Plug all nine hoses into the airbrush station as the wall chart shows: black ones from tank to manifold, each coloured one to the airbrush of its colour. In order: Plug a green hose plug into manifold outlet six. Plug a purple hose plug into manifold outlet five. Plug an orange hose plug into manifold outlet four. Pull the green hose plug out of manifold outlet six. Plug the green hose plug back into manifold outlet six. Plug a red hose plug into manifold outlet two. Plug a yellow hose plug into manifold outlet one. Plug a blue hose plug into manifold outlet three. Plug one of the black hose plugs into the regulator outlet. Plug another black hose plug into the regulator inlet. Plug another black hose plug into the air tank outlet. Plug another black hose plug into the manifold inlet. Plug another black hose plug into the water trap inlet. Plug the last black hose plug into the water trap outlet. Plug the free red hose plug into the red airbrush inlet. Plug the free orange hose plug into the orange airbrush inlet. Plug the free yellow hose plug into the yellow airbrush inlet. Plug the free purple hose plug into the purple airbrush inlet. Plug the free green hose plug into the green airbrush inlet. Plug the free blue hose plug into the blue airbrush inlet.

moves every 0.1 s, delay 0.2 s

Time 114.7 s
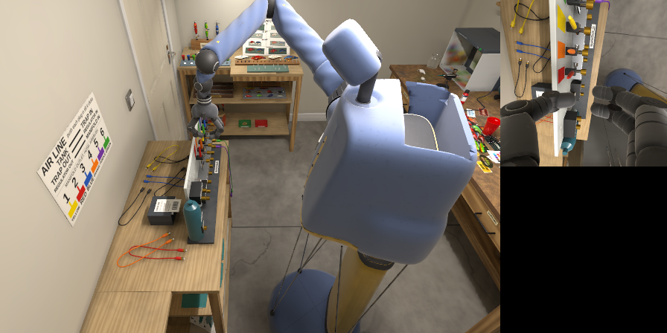C543 R449718533496600495599505512023t500476659i515522660m485522660e520602616

R453501461499472500500
R455505460500471500500e456507458
R458512458500471501500e456513457
R466521457500472500500e459515457
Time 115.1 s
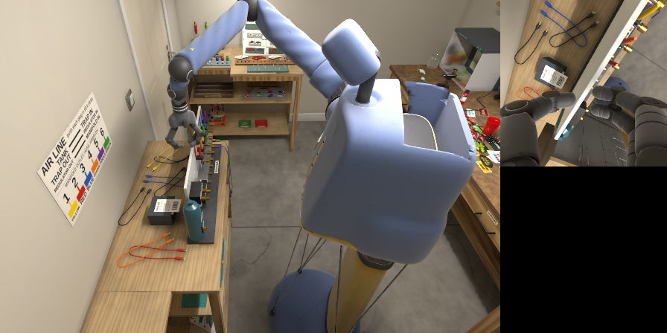C543 R429718517501600493586503551023t500476659i515522660m485522660e501599597

R475529457500472500500e462515456
R485538457500472500500e466518459
R493543458500472501500e469520460
R499546460500472501500
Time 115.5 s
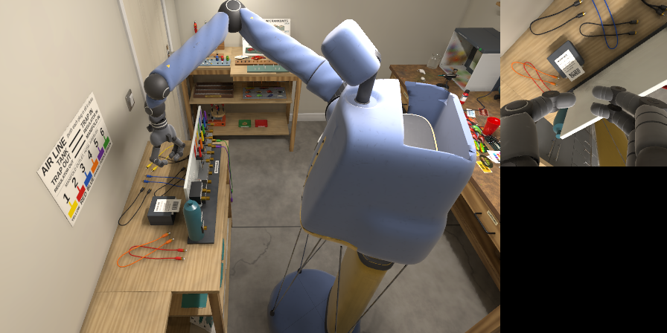C543 R414727499505600494557502582023t500476659i515522660m485522660e483604577

R502547461500472500500
R503548462500472500500
R503549462500472501500
R504548462500472501500
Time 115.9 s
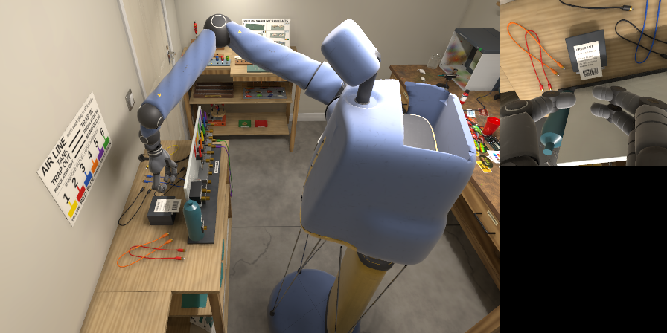C543 R413743484507600497524502597023t500476659i515522660m485522660e472612559

R504548462501472500500
R504548463501472500500
R503547465500473501500
R503542471500477501500e488530465
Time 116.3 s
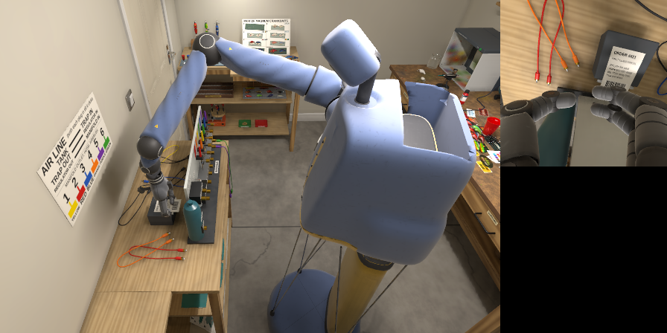C543 R414766467509600501478501598023t500476659i515522660m485522660e463622540

R503537478500483501500e491535479
R502530486500489501500e494536492
R502522493500494501500e496530497
R501510497
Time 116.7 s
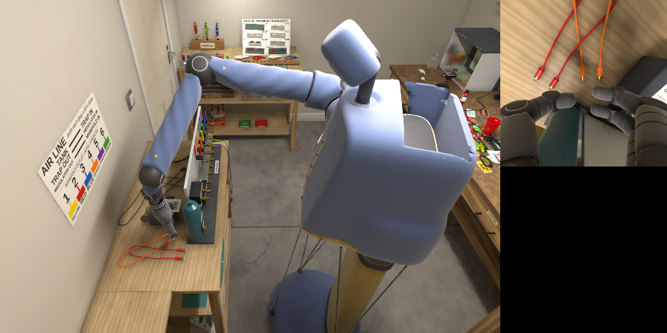C543 R415785454508600505447500585023t500476659i515522660m485522660e458634524

hold
R501499499
hold
hold
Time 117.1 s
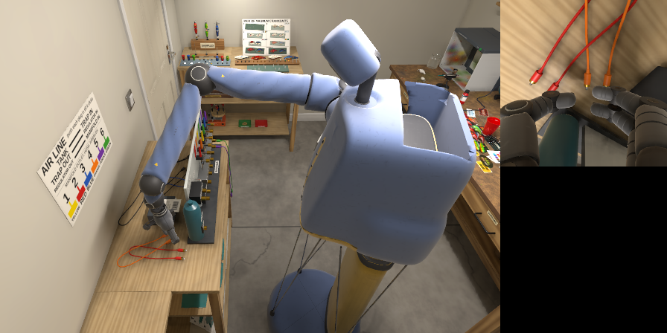C543 R416791453507600505442500582023t500476659i515522660m485522660e457641523

hold
hold
hold
hold
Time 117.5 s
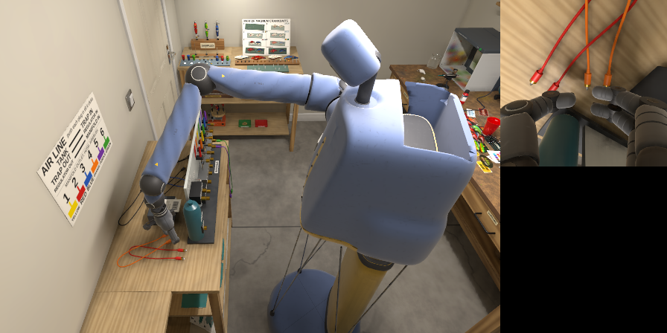C543 R416791453507600505442500582023t500476659i515522660m485522660e457641523

hold
hold
hold
hold
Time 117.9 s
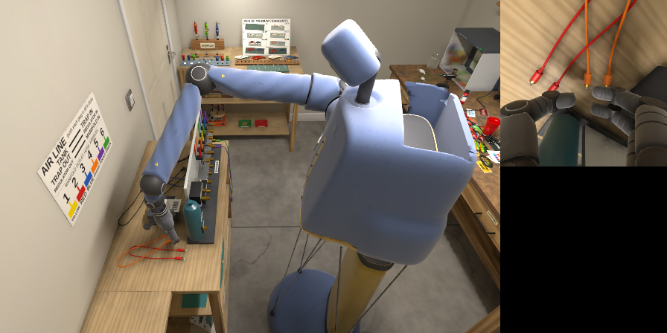C543 R416791453507600505443500582023t500476659i515522660m485522660e457641523

hold
hold
hold
hold
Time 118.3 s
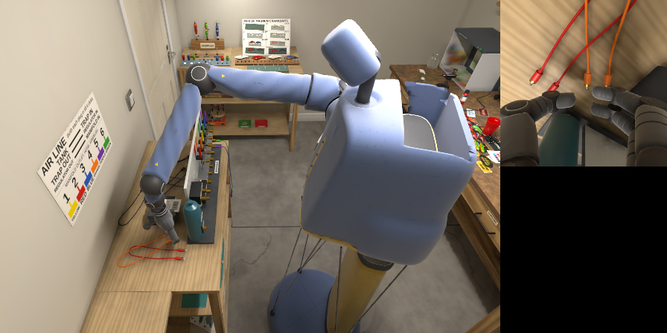C543 R416791453507600505443500582023t500476659i515522660m485522660e457641523

hold
hold
hold
hold
